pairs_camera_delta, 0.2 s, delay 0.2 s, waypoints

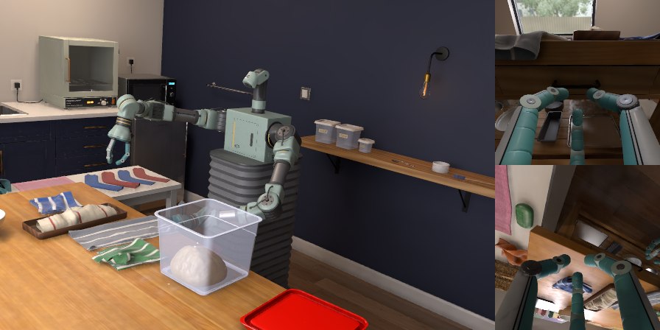R -563 -20 2098, -27 96 2, 68 20 -71, 26, tips 0 -21 147, 18 10 147, -18 11 147. L -346 258 1929, -70 16 -69, -58 -69 44, 34, tips 0 25 147, 21 -12 146, -22 -13 147. Base. Camera 1579, 9 -96 -25

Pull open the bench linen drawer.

R: position x=+0 y=+0 z=+0 rotation rx=+0.1 ry=+0.2 rz=+0.0 grip=-1 thumb thumb_x=+0 thumb_y=+0 thumb_z=+0 index index_x=-1 index_y=-1 index_z=+0 middle middle_x=+0 middle_y=+0 middle_z=+0 | L: position x=-23 y=+10 z=-23 rotation rx=-0.2 ry=+0.3 rz=+0.0 grip=+13 thumb thumb_x=+0 thumb_y=+7 thumb_z=+0 index index_x=+7 index_y=-4 index_z=+0 middle middle_x=-6 middle_y=-3 middle_z=+0 | base forward=+1 left=+0 turn_left=+0.0
